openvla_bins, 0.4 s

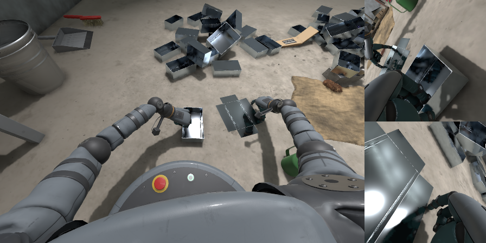R 435 -61 765, 25 42 87, -28 -84 48, 71, tips 15 -12 123, 15 104 123, 6 44 75, -10 40 66, -21 39 60. L 6 17 694, 6 26 96, -98 -16 10, 0, tips 16 -39 124, 23 -53 125, 4 -51 125, -12 -49 121, -28 -49 109. Head -10 60. Camera 644, 0 -50 -87

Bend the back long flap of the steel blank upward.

128 128 128 128 128 128 143 128 129 128 128 121 130 128 128 128 128 128 128 128 128 128 128 128 128 128 128 128 0 128 128 128 128 128 128 128 128 128 128 128 128 128 128 128 128 128
